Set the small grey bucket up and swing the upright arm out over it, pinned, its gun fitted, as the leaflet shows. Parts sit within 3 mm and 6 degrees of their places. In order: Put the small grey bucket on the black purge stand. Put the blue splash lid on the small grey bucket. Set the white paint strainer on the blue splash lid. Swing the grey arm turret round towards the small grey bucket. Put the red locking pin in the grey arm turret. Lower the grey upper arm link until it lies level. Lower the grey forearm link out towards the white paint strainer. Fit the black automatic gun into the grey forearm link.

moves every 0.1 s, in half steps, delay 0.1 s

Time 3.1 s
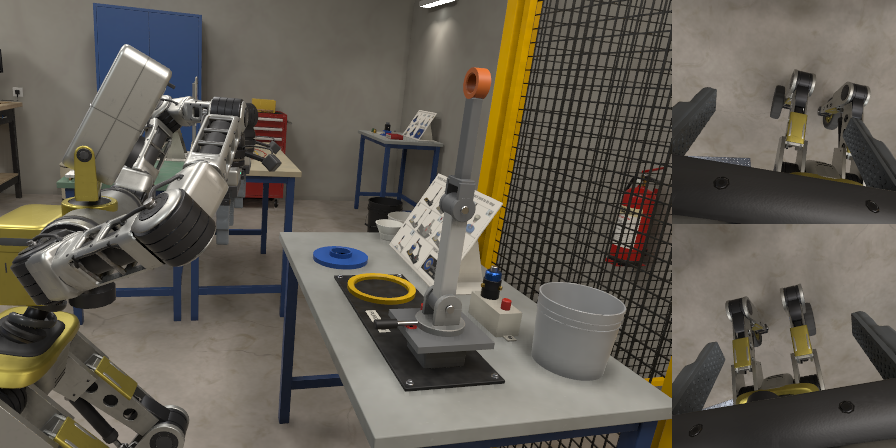C516 R454576473500600500513500401110e451554409 L444582561500600500513500401110e384534601

hold
B500500506
B500500518
B500500530
R500500502 B500500531
B500500518
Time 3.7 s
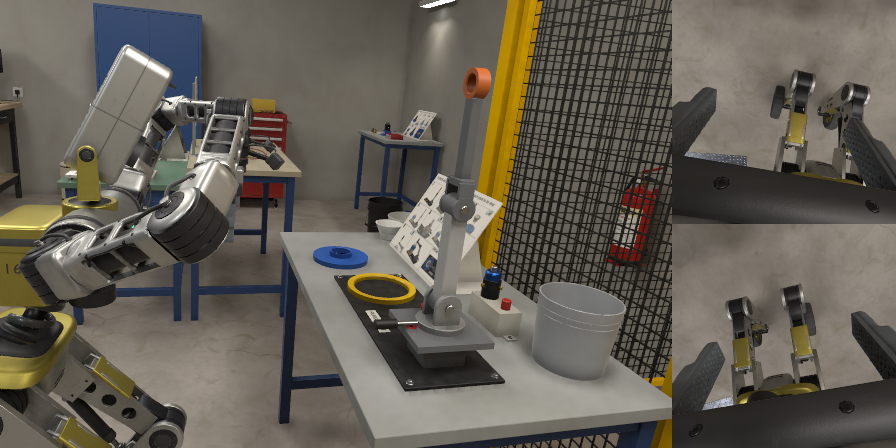C516 R455576478500600500519500402110e455554413 L440582566500600500519500402110e379534601

R500500498 B505500500
B514500484
B526499471
B538499459
B548498448
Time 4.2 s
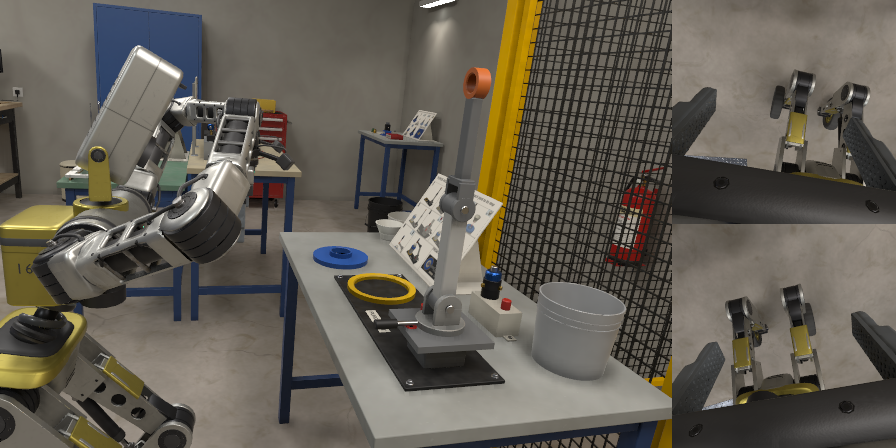C516 R462576476500600500515500401110e460554413 L450582564500600500515500401110e385534602

L504500499 B556497440
B561496434
R500500498 B565496430
B566496428
B566496428
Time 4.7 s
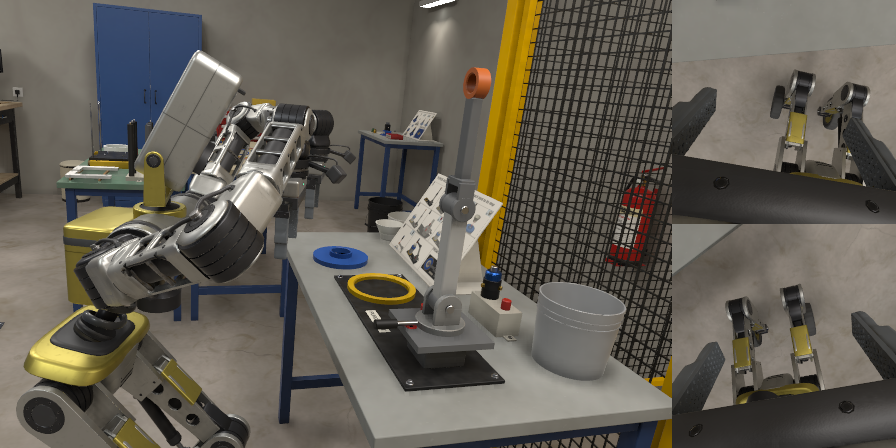C516 R487576458500600500492500400110e469555398 L496582547500600500492500400110e440534599

B562496432
B557496438
R498500500 L498500500 B549497447
B540498457
L498500502 B529499468
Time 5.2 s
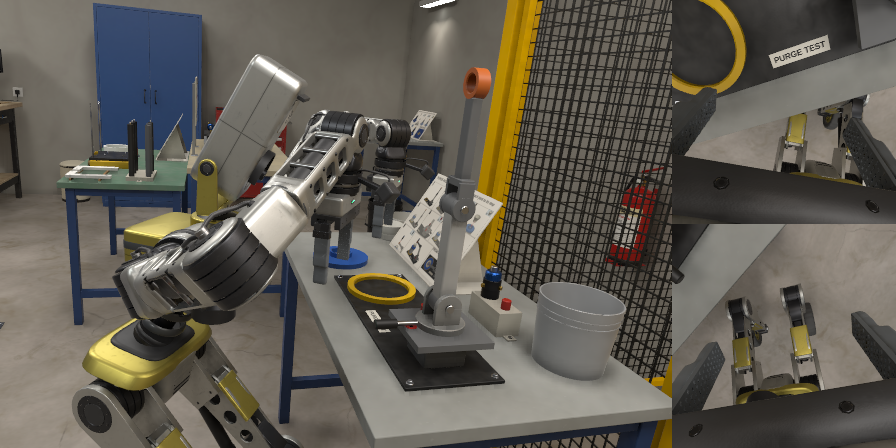C516 R507576435500600501469500405110e476555380 L536582519500600500469500405110e495534582

B517500481
R500498502
R499498504 L497500503
hold
L500500500
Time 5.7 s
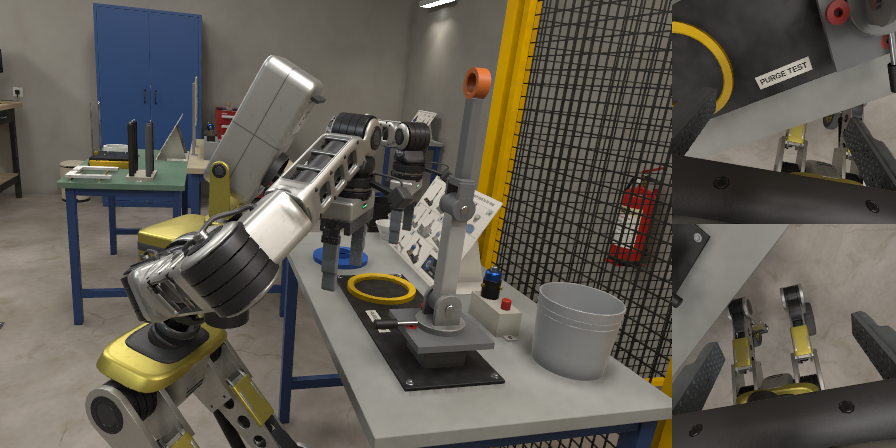C516 R510576431500600500465500406110e477554375 L543582513500600500465500406110e509534576

hold
hold
L515502499499500496500
L535504498495500493460
L564508498493502486460
L585510496490502481460
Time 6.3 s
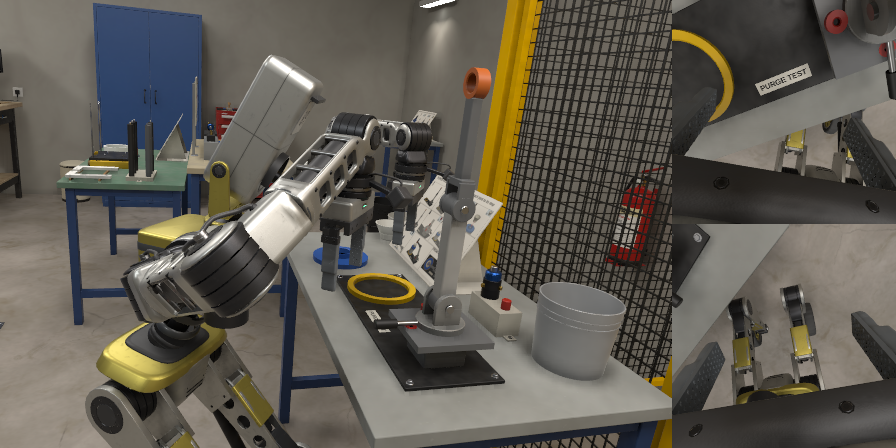C516 R510576431500600500465500406110e477554376 L546583513503600498465499406098e509535576

L602512494489502477484
L610512492487502475500
L612512492487502475500
L610512492488502473500
L613512490488502473500
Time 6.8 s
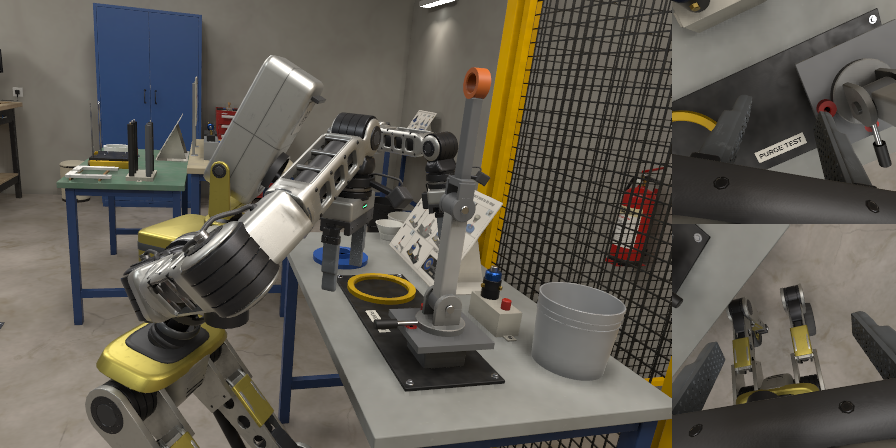C516 R510576431500600500465500406110e477554376 L572586511522597488463497407054e516538574

L613512490486502472500
L612512492486502472500
L610512494488502473500
L612512494488502473500
L612512494487502475500
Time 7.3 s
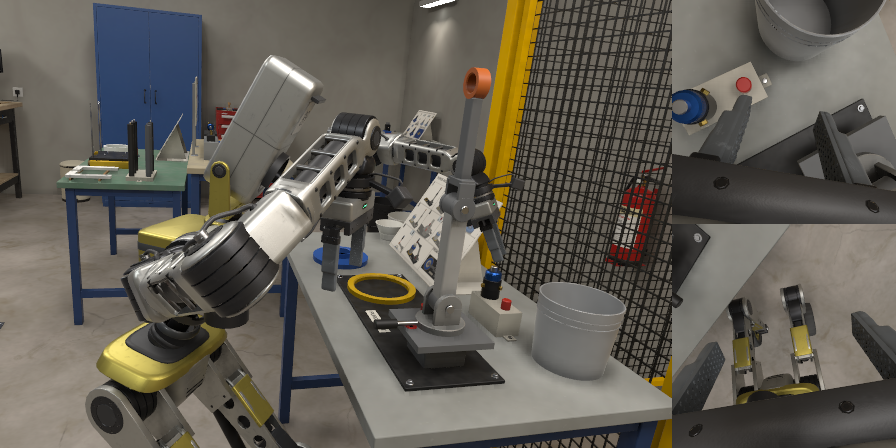C516 R510576431500600500465500406110e477554376 L599589509541588477460495408054e525543571

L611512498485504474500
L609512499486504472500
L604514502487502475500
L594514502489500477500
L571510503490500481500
